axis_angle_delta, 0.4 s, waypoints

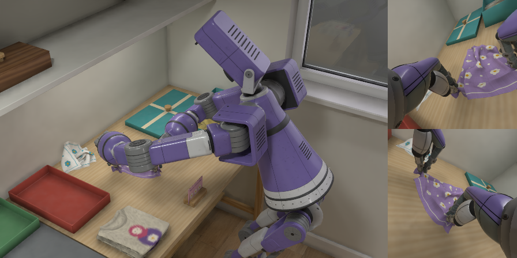R 464 92 48, 3 -2 -100, 82 -57 4, 0, tips 17 39 125, 22 51 126, 8 50 127, -12 47 122. L 608 168 69, 3 -4 -100, -58 82 -5, 0, tips 14 -40 125, 22 -49 125, 9 -51 127, -13 -47 121. Base. Camera -444 1368 1281, 41 -73 -55, -87 -49 0

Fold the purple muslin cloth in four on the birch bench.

right position: -1.0 -1.0 5.4; rotation: -0.23 -0.01 0.97 6.9; thumb: 0.2 3.3 -1.7; index: -0.3 -2.0 -0.9; middle: -0.4 -1.3 -0.7; ring: 0.0 0.0 0.0
left position: -1.5 1.2 3.9; rotation: 0.25 0.34 -0.90 0.2; thumb: 0.6 -3.3 -1.7; index: -0.3 2.0 -0.9; middle: -0.4 1.2 -0.7; ring: 0.0 0.0 0.0
base: 0.0 0.0 0.0
